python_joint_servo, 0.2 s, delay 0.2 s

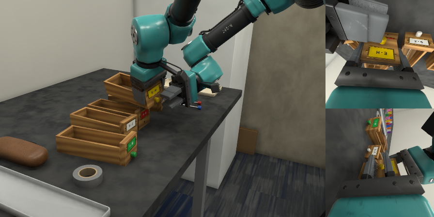R joints -6 61 76 69 60 -40, 684 50 881, 2 96 -27, 0 27 96, 20. L joints -15 51 87 -15 31 27, 742 70 895, 24 -26 -94, 0 96 -27, 70. Camera 164 651 1163, 62 -69 -36, -74 -68 3
right.servo_j([-0.109, 1.068, 1.331, 1.201, 1.047, -0.703])
right.gripper.move(0.020)
left.servo_j([-0.255, 0.891, 1.515, -0.267, 0.536, 0.465])
left.gripper.move(0.070)

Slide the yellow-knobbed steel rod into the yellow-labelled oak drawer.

right.servo_j([-0.104, 1.007, 1.367, 0.998, 0.998, -0.596])
left.servo_j([-0.260, 0.883, 1.535, -0.271, 0.534, 0.404])
left.gripper.move(0.060)
